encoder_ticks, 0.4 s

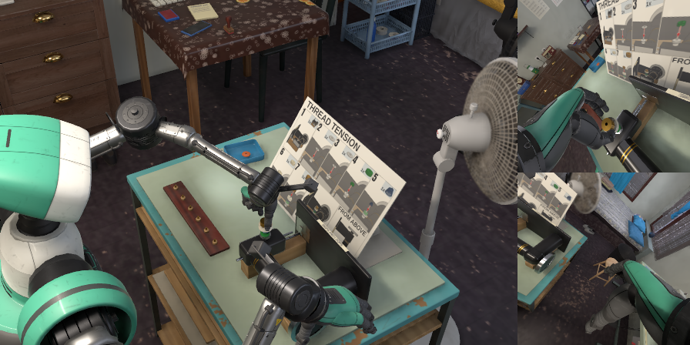R joints 15 82 37 111 86 -98 16, 407 -436 350, 0 0 -100, 100 0 0, 96, tips 15 -12 123, 21 106 124, 4 106 125, -13 107 122, -28 104 102. L joints 115 1 -106 71 84 -106 131, 546 3 176, 0 -1 -100, -38 -92 0, 36, tips 16 -20 124, 23 -71 125, 6 -70 125, -10 -40 66, -21 -39 59. Torso joints 236. Base. Camera -6 -906 1222, 38 66 -65, 87 -50 0
2214,2985,2467,3307,3027,928,2231,96,15,-12,123,21,106,124,4,106,125,-13,107,122,-28,104,102,3352,2061,836,2853,3007,842,3542,36,16,-20,124,23,-71,125,6,-70,125,-10,-40,66,-21,-39,59,236,0,0,2048

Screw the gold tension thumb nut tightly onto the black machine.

2215,2987,2468,3307,3029,928,2232,96,15,-12,123,21,106,124,4,106,125,-13,107,122,-28,104,102,3358,2051,836,2852,3018,838,3549,19,15,-23,124,23,-63,125,6,-62,125,-11,-40,66,-21,-39,60,235,0,0,2048
